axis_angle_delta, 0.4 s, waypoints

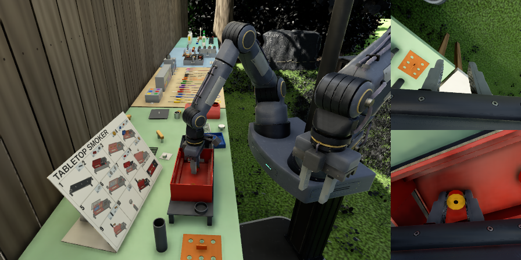R 443 -32 72, 0 0 -100, 53 85 0, 27. L 273 391 296, 0 0 -100, -34 94 0, 38. Base. Camera 618 729 675, -20 -85 -48, -97 23 -1

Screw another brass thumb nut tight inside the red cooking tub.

right position: 0.1 0.1 -0.1; rotation: 0.00 0.00 -1.00 56.3; gripper: 1.9
left position: 0.0 0.0 0.0
base: 0.0 0.0 0.0
